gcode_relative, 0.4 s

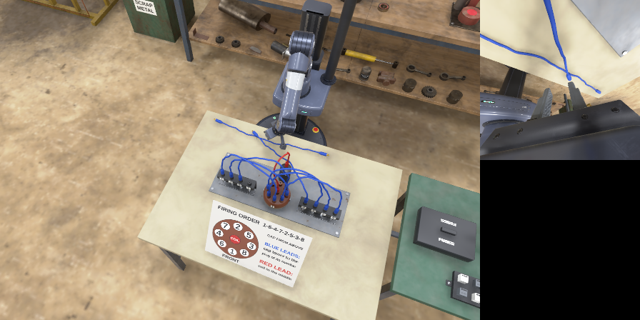R 421 -24 138, -30 -37 -88, 78 -62 -1, 34. Base. Camera 1329 211 1529, -45 -20 -87, -37 93 -3

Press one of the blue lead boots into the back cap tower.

G91 G1 X-9.0 Y-18.2 Z-37.0 A-4.6 B3.3 C6.5 S34.3
